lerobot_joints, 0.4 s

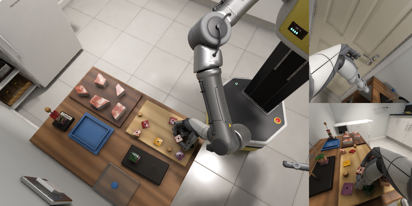R joints 91 14 -99 65 -118 100 5, 695 -39 27, 62 -12 -78, -18 -98 1, 17, tips 16 27 122, 17 75 123, 7 47 80, -11 43 71. L joints 18 17 -4 144 -3 -91 98, 582 283 240, 78 -51 -37, -55 -84 2, 104, tips 9 10 133, 25 -112 135, 7 -113 135, -11 -113 131. Torso joints 706. Camera 862 91 834, -22 -35 -91, -79 61 -5
{"right_j1.pos": 91.3, "right_j2.pos": 13.6, "right_j3.pos": -99.3, "right_j4.pos": 64.7, "right_j5.pos": -117.7, "right_j6.pos": 100.4, "right_j7.pos": 5.0, "right_grip.pos": 17, "right_thumb_x.pos": 15.8, "right_thumb_y.pos": 27.1, "right_thumb_z.pos": 122.4, "right_index_x.pos": 17.3, "right_index_y.pos": 74.7, "right_index_z.pos": 123.5, "right_middle_x.pos": 7.0, "right_middle_y.pos": 46.9, "right_middle_z.pos": 79.8, "right_ring_x.pos": -10.7, "right_ring_y.pos": 43.4, "right_ring_z.pos": 71.0, "left_j1.pos": 17.9, "left_j2.pos": 17.4, "left_j3.pos": -4.1, "left_j4.pos": 144.4, "left_j5.pos": -3.2, "left_j6.pos": -90.8, "left_j7.pos": 98.2, "left_grip.pos": 100, "left_thumb_x.pos": 8.8, "left_thumb_y.pos": 9.9, "left_thumb_z.pos": 133.1, "left_index_x.pos": 24.9, "left_index_y.pos": -112.5, "left_index_z.pos": 134.8, "left_middle_x.pos": 6.5, "left_middle_y.pos": -112.5, "left_middle_z.pos": 135.3, "left_ring_x.pos": -11.4, "left_ring_y.pos": -113.2, "left_ring_z.pos": 131.3, "t1.pos": 706.3}

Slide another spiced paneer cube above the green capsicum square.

{"right_j1.pos": 91.2, "right_j2.pos": 13.6, "right_j3.pos": -99.4, "right_j4.pos": 64.9, "right_j5.pos": -117.8, "right_j6.pos": 100.3, "right_j7.pos": 5.2, "right_grip.pos": 7, "right_thumb_x.pos": 17.1, "right_thumb_y.pos": 34.0, "right_thumb_z.pos": 122.4, "right_index_x.pos": 18.2, "right_index_y.pos": 67.7, "right_index_z.pos": 123.5, "right_middle_x.pos": 7.0, "right_middle_y.pos": 46.9, "right_middle_z.pos": 79.9, "right_ring_x.pos": -10.7, "right_ring_y.pos": 43.2, "right_ring_z.pos": 70.7, "left_j1.pos": 17.9, "left_j2.pos": 17.4, "left_j3.pos": -4.1, "left_j4.pos": 144.4, "left_j5.pos": -3.2, "left_j6.pos": -90.8, "left_j7.pos": 98.2, "left_grip.pos": 100, "left_thumb_x.pos": 8.8, "left_thumb_y.pos": 9.9, "left_thumb_z.pos": 133.1, "left_index_x.pos": 24.9, "left_index_y.pos": -112.5, "left_index_z.pos": 134.8, "left_middle_x.pos": 6.5, "left_middle_y.pos": -112.5, "left_middle_z.pos": 135.3, "left_ring_x.pos": -11.4, "left_ring_y.pos": -113.2, "left_ring_z.pos": 131.3, "t1.pos": 706.3}
